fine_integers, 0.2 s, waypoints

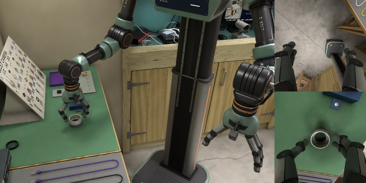R 456 -297 883, 1 -1 -100, -92 39 -1, 64, tips 0 -40 145, 12 40 146, -12 41 146. L 489 383 1089, 0 0 -100, 0 -100 0, 126, tips 0 75 145, 12 -74 147, -12 -74 147. Base. Camera 1096 472 1627, -70 -48 -53, -58 82 3
45638,-29708,88308,-17341,26165,-129,6354,0,-4029,14508,1152,4011,14647,-1152,4059,14635,48881,38268,108859,31404,-9,-29,12610,0,7515,14544,1151,-7408,14653,-1152,-7409,14653,0,0,0

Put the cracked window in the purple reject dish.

45671,-29717,90282,-17351,26179,-116,6867,0,-4338,14504,1151,4262,14641,-1151,4306,14629,48876,38298,108842,31408,-7,-15,12610,0,7516,14544,1152,-7410,14652,-1152,-7410,14652,-4,-21,-1
